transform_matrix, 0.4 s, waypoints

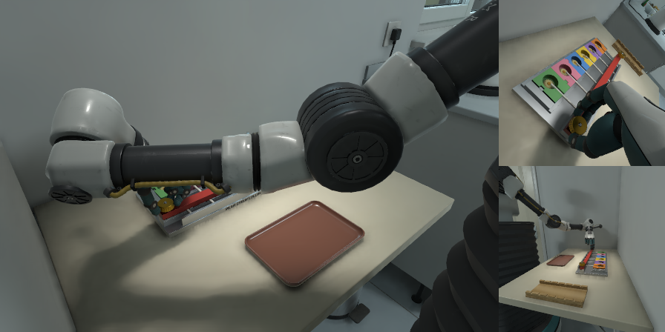R 503 -343 58, 1 0 -100, -64 -77 0, 25, tips 15 26 125, 24 66 126, 6 66 126, -10 41 59, -22 41 54. Base. Camera 373 119 425, -4 -85 -53, -100 3 2
matrix: 0.768 -0.641 0.005 0.503 -0.641 -0.768 -0.002 -0.343 0.006 -0.002 -1.000 0.058; gripper: 0.025; thumb: 0.015 0.026 0.125; index: 0.024 0.066 0.126; middle: 0.006 0.066 0.126; ring: -0.010 0.041 0.059; little: -0.022 0.041 0.054
base: 0.000 0.000 0.000

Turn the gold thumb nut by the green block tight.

matrix: 0.994 0.110 0.002 0.503 0.110 -0.994 -0.002 -0.342 0.002 0.002 -1.000 0.058; gripper: 0.032; thumb: 0.015 0.023 0.125; index: 0.024 0.069 0.126; middle: 0.007 0.070 0.126; ring: -0.010 0.041 0.061; little: -0.022 0.041 0.056
